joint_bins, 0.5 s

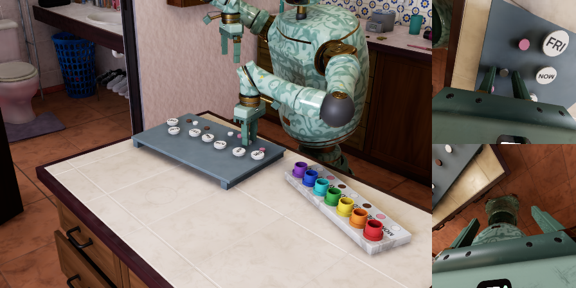R joints 137 33 -88 125 -92 110 -123, 355 -97 224, 0 0 -100, 0 -100 0, 110. L joints 91 60 -75 128 127 -119 51, 424 246 50, -1 0 -100, 84 55 -1, 34. Torso joints 205. Base. Camera 974 1478 701, -30 -84 -44, -94 34 -1

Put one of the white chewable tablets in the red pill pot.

128 128 128 128 128 128 128 255 136 129 128 128 138 124 131 35 128 128 128 128
